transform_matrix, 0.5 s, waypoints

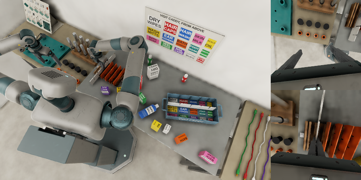R 538 106 851, 0 1 -100, -31 -95 -1, 3. L 401 432 1004, 0 0 -100, 0 -100 0, 128. Base. Camera -82 -362 1890, 41 13 -90, 24 -97 -3
right matrix: 0.951 -0.309 0.004 0.538 -0.309 -0.951 0.009 0.106 0.001 -0.010 -1.000 0.851; gripper: 0.003
left matrix: 1.000 0.000 -0.002 0.401 0.000 -1.000 -0.001 0.432 -0.002 0.001 -1.000 1.004; gripper: 0.128
base: 0.000 0.000 0.000

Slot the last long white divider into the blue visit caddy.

right matrix: 0.961 -0.276 0.002 0.533 -0.276 -0.961 0.004 0.091 0.001 -0.004 -1.000 0.943; gripper: 0.000
left matrix: 1.000 0.000 -0.002 0.400 0.000 -1.000 0.000 0.431 -0.002 0.000 -1.000 1.004
